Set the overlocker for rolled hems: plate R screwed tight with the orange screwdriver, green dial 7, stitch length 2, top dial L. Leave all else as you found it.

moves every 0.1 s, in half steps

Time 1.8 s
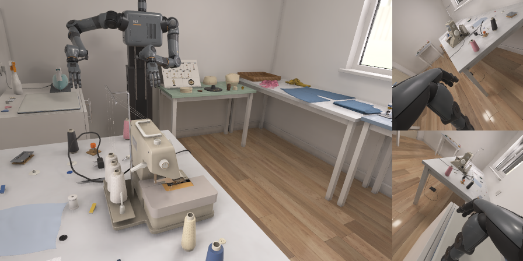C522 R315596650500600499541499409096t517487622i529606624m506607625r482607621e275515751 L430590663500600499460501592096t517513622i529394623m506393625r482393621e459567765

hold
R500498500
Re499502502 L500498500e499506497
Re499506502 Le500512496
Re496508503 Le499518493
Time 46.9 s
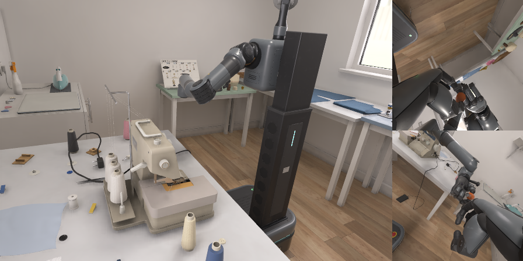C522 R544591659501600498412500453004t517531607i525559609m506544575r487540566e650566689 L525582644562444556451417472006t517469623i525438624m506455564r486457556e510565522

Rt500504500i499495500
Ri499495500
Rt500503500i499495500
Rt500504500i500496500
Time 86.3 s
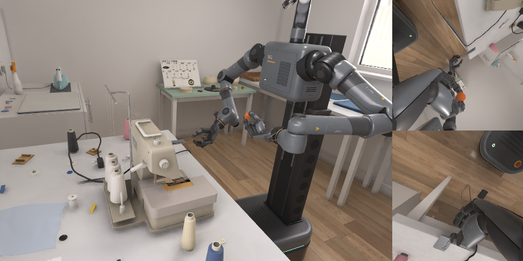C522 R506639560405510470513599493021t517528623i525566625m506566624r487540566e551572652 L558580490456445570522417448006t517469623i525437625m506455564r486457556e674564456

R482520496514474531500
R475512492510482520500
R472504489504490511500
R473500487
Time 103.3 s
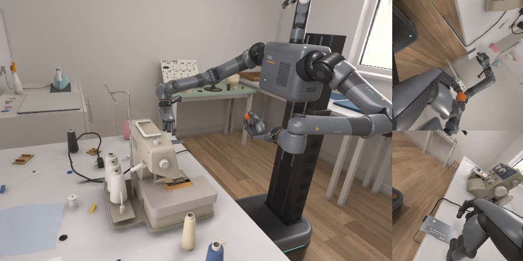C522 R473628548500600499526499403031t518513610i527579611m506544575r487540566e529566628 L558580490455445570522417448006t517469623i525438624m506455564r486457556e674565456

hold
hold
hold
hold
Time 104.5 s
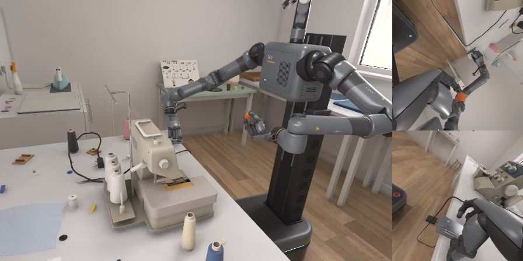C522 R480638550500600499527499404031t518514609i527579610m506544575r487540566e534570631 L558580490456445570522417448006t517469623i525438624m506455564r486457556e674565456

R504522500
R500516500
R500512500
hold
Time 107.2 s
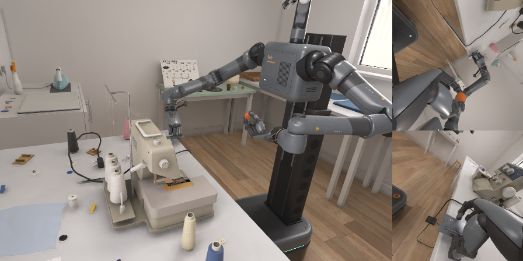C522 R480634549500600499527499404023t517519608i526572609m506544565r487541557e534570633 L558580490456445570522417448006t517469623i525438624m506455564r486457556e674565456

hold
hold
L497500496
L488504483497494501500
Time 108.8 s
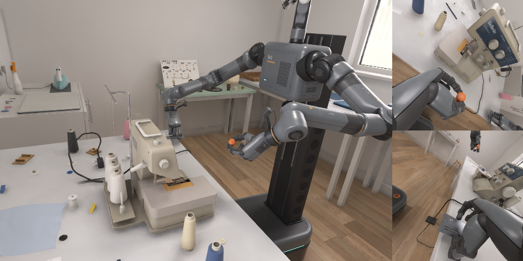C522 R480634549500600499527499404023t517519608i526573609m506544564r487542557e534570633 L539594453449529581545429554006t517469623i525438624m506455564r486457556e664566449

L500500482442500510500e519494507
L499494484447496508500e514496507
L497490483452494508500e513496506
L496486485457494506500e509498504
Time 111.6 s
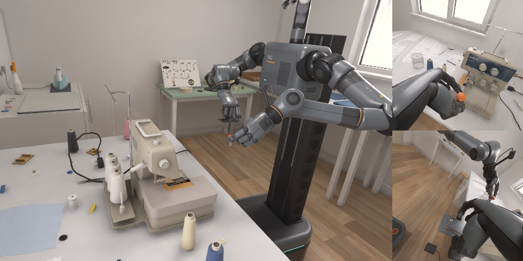C522 R542593514499600500533500406023t517519608i526573609m506544564r487542557e529569622 L536584444439569540542486589006t517469623i525438624m506455564r486457556e667561448

R537478478
R512494493
R502500501
hold
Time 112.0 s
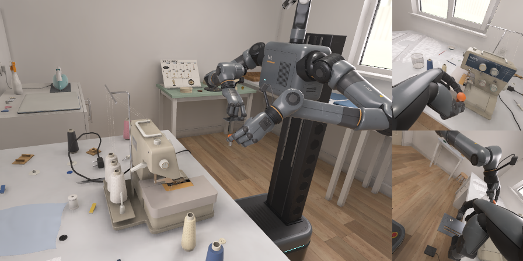C522 R547590511500600500534500406023t517519608i526573609m506544564r487542557e529570618 L536584445439569540542486589006t517469623i525438624m506455564r486457556e667561448

hold
hold
B500500503
B500500510
B500500522
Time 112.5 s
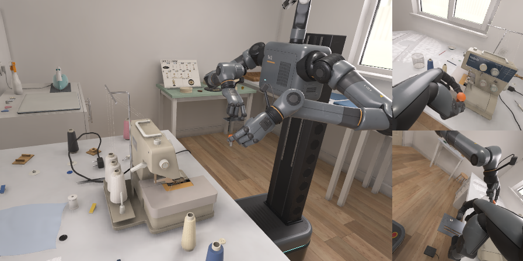C522 R547590511500600500534500406023t517519608i526573609m506544564r487542557e528570618 L537584444439569539542486590006t517469623i525438624m506455564r486457556e668561448

R501500498 L503500499 B500500535
L504500497 B500500547
B500500555
B500500562
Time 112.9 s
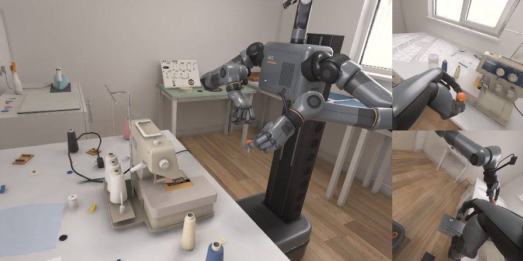C522 R553591502500600500544500410023t517519608i526573609m506544564r487542557e522570604 L550584435435569533532486594006t517469623i525438624m506455564r486457556e682561454

B500500568
L502500501 B500500575
R503498499 L503500499 B500500579
B500500580
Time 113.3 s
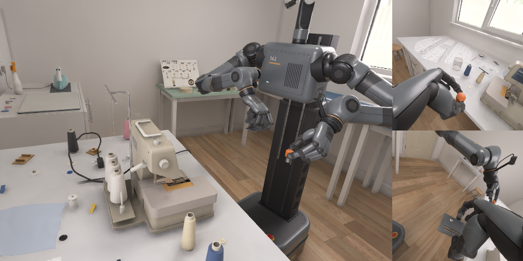C522 R570591487500600500564500423023t517519608i526573609m506544564r487542557e515570581 L583584420429569517509486599006t517469623i525438624m506455564r486457556e704561469

B500500580
B500500579
B500500576
B500500570
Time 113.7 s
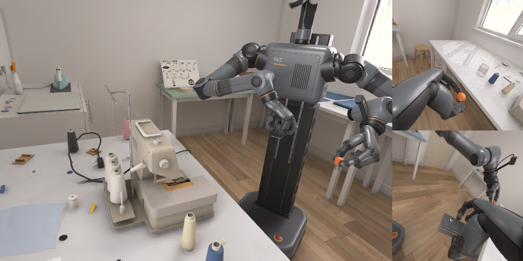C522 R589590475500600500580500440023t517519608i526573609m506544564r487542557e514570554 L617584414427569500486486598006t517469623i525438624m506455564r486457556e723560489

B500500564
B500500555
R497500501 B500500546
L497498501 B500500536
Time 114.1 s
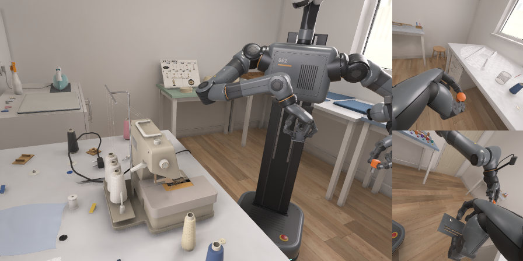C522 R603590470500600500588500453023t517519608i526573609m506544564r487542557e517570535 L640584414428568488471485595006t517469623i525438624m506455564r486457556e735561506

Rt503510497m500501500r500501499 B500500524
L497500501 B500500513
R497500501 L496500500 B502500500
B507500488
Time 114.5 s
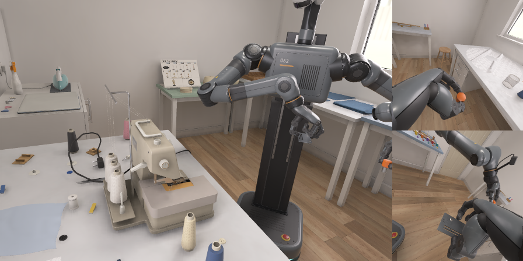C522 R609591469500600499591500459023t518519608i526573609m506545564r486543556e519570530 L649584415429568484465486593006t517469623i525438624m506455564r486457556e737561511

B514500474
B522499461
R495502496 L494502495 B529499449
B534498441
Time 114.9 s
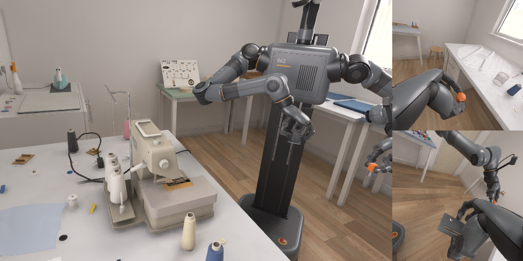C522 R595590464500600499586500450023t518519608i526573609m506545564r486543556e512570534 L630584406428568491475486596006t517469623i525438624m506455564r486457556e727561492

R496500500 B539498433
B543497427
L497500501 B545497423
B546496421
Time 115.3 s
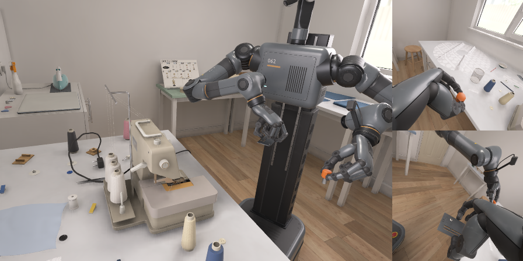C522 R566590457500600500574500432023t518519608i526573609m506545564r486543556e500570543 L588584393427568507496486599006t517469623i525438624m506455564r486457556e701561456

B545497424
B543497429
R501498503 B539497435
B535497440
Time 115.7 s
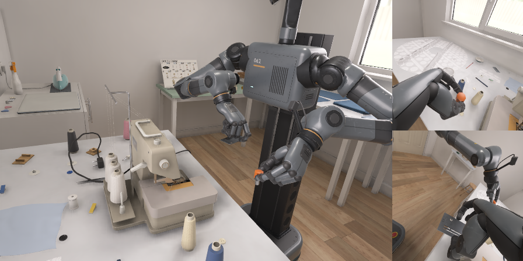C522 R535591457500600500557500418023t518519608i526573609m506545564r486543556e490570555 L542584389431569523518485597006t517469623i525438624m506455564r486457556e667561426

B530498451
B524499463
R504498500 L504498500 B516499474
B509499485
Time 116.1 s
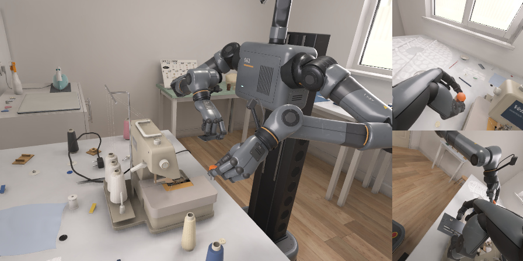C522 R518591459500600500547500411023t518519608i526573609m506545564r486543556e486570563 L516585391434569531529485594006t517469623i525438624m506455564r486457556e646561413

L509496500
hold
hold
hold
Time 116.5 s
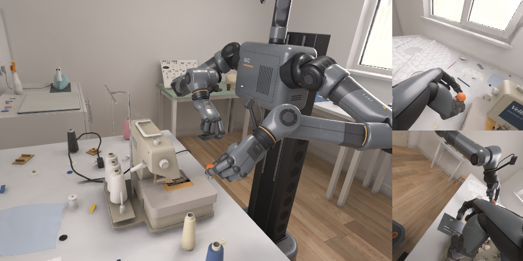C522 R518590459500600500546500411023t518519608i526573609m506545564r486543556e485570563 L516584392434569531530486594006t517469623i525438624m506455564r486457556e645561412

hold
B500500500
R500510500e500510500 L500510500e500510500
R502526501e500526500 L502526501e500526500
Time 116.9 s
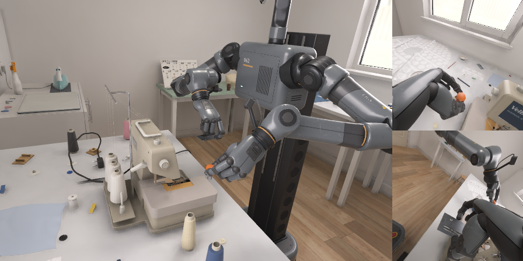C522 R518591459500600500546500411023t518519608i526573609m506545564r486543556e485570563 L516585392434569531530486594006t517469623i525438624m506455564r486457556e645561412

R500542500e500540500 L500542500e500540500
R498548499e502546501 L500548500e499546502
R500548500e502546501 L500548500e499546502
R502540501e500542500 L500540500e500542500
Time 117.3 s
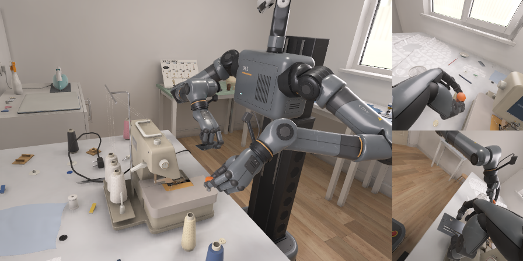C522 R518601459500600500546500411023t518519608i526573609m506545564r486543556e486579563 L516595392434569531530486594006t517469623i525438624m506455564r486457556e645571413

R502526501e496534498 L500526500e499532497
Rt500510497
hold
hold
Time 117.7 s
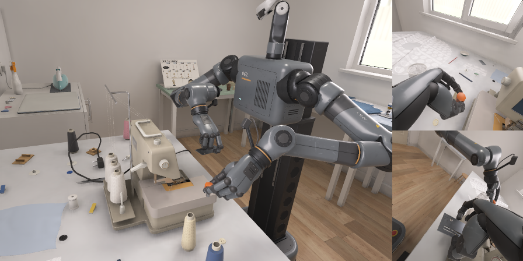C522 R518604459500600500546500411023t517519608i526573609m506545564r486543556e485584563 L516598391434569531530486594006t517469623i525438624m506455564r486457556e645575412

hold
hold
R498506477500504500500
R496512449500508500500
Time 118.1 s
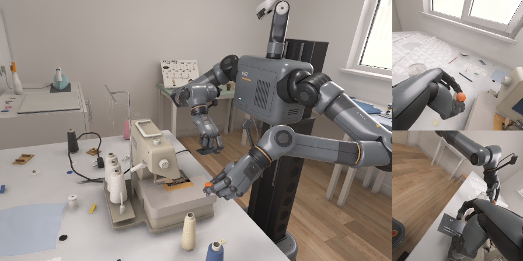C522 R518605458500600500545500411023t517519608i526573609m506545564r486543556e485584561 L516598392434569531530486594006t517469623i525438624m506455564r486457556e645575412

R494516421500512500500
R490518406500516500500
R485514402498518499500
R479514405499518497500
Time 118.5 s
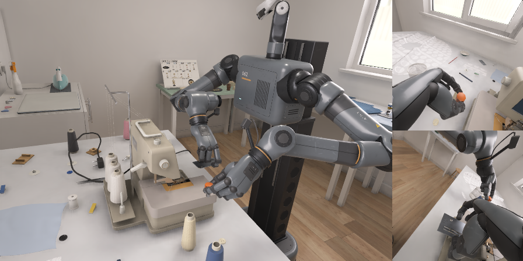C522 R516608439501600500535500406023t517519608i526573609m506545564r486543556e487584545 L516598391434569531530486594006t517469623i525438624m506455564r486457556e645575412

R469522432503512495500
R462528459502506492500
R472518484
hold
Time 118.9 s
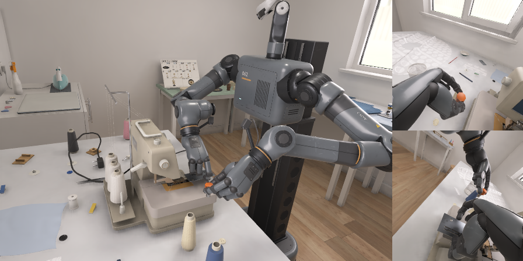C522 R509613429505600502530500405023t517519608i526573609m506545564r486543556e488583538 L516598391434569531530486594006t517469623i525438624m506455564r486457556e645575412

R499500502500500500500
L502500501
hold
hold
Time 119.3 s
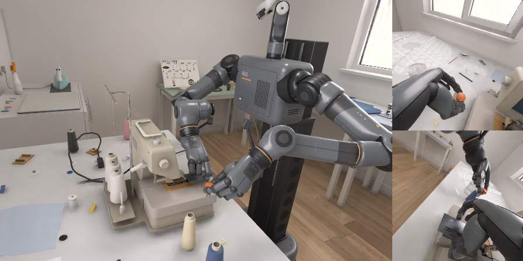C522 R509613429505600502530500405023t517519608i526573609m506545564r486543556e488583538 L516598391434569531530486594006t517469623i525438624m506455564r486457556e645575412

Rt503510497
hold
R500500500
R500508500
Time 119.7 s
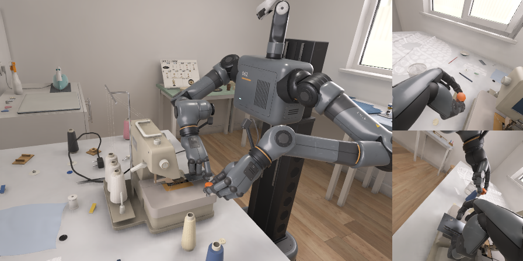C522 R509613429505600502530500405023t518519608i526573609m506545564r486543556e488583538 L516598392434569531530486594006t517469623i525438624m506455564r486457556e645575412

R500516500
R500516500
R500514500
R500512500
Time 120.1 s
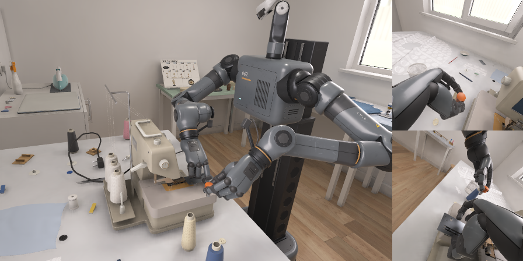C522 R509616429505600502530500405023t518519608i526573609m506545564r486543556e489584538 L516598392434569531530486594006t517469623i525438624m506455564r486457556e645575412

R500508500
R500504500
hold
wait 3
R496502500499500502500
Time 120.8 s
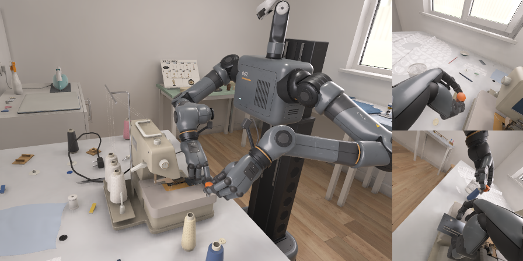C522 R509617429505600502530500405023t518519608i526573609m506545564r486543556e489585538 L516598392434569531530486594006t517469623i525438624m506455564r486457556e645575412

R492502498498500504500
R490502497498502504500
R489502495498502504500
R487502494
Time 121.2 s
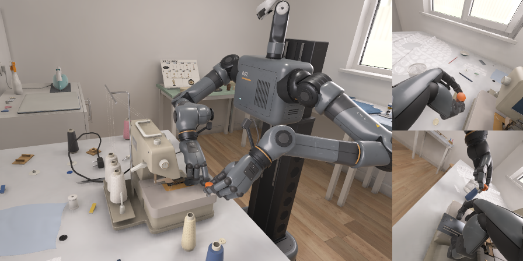C522 R507617428503600500529499404023t518519608i526573609m506545564r486543556e489585538 L516598392434569531530486594006t517469623i525438624m506455564r486457556e645575412

R489502495
R492502498
hold
hold
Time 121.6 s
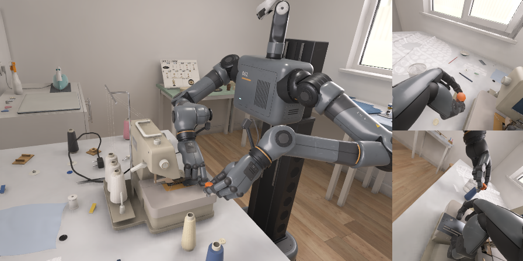C522 R506617427502600500529499404023t518519608i526573609m506545564r486543556e489584538 L516598392434569531530486594006t517469623i525438624m506455564r486457556e645575412

Rt500510498
Rt500508498i499492497
Rt501503499i500497499
R500502500t501499500i500501500
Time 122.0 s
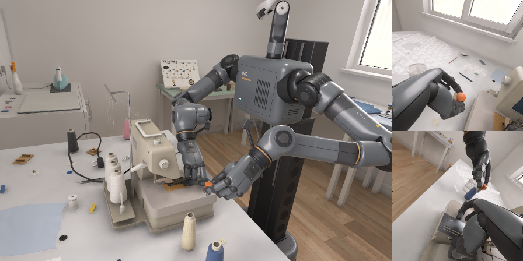C522 R506617427502600500529499404023t517519608i526573609m506545564r486543556e489584538 L516598392434569531530486594006t517469623i525438624m506455564r486457556e645575412

Rt501498500
Rt500497500i500502500
Rt500497500i500503500
Rt500494503i501508503m500500502r500499502
